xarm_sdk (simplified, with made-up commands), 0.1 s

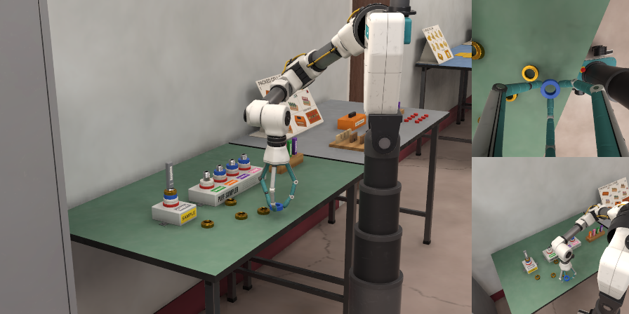R 315 -108 42, 0 0 -100, -79 62 -1, 38, tips 0 -26 199, 22 13 199, -21 12 199. Base. Camera 181 1844 795, 13 -95 -29, -99 -13 -2
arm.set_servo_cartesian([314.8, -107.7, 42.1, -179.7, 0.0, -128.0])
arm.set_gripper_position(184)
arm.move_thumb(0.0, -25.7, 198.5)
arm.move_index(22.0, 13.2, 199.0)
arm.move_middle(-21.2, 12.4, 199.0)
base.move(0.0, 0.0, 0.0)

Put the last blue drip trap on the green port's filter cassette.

arm.set_servo_cartesian([365.7, -136.6, 68.1, -179.8, -0.1, -128.0])
arm.set_gripper_position(111)
arm.move_thumb(0.0, -15.7, 196.1)
arm.move_index(8.9, 5.1, 195.3)
arm.move_middle(-8.7, 5.5, 194.9)
base.move(0.1, 0.0, 0.0)
